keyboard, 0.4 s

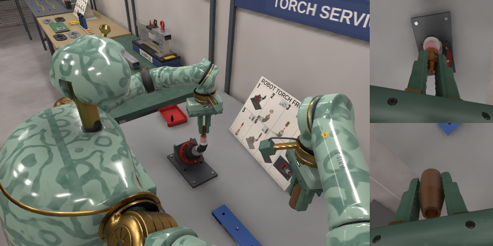R 228 466 366, 0 100 1, -5 -1 100, 29. L 50 555 733, 0 100 0, -99 0 -17, 12. Base. Camera 1626, -2 58 81, 100 3 0

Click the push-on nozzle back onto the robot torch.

R> x10 L> z14
